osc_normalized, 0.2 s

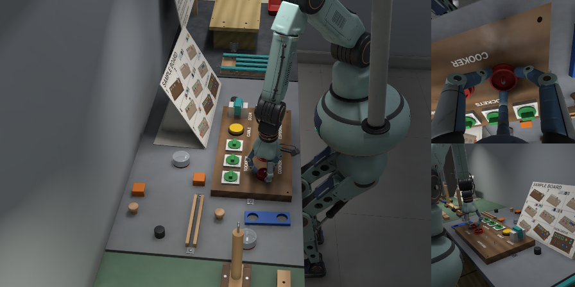R 235 312 795, 0 0 -100, 71 71 0, 44, tips 0 -29 146, 27 15 146, -26 16 145. Base. Camera 266 1587 1982, 8 -76 -64, -99 -11 0

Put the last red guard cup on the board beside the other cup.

[0.000, 0.000, 0.022, 0.000, 0.000, 0.000, 0.58, 0.000, 0.000, 0.000, 0.000, 0.000, 0.000, 0.000, 0.000, 0.000, 0.000, 0.000, 0.000]
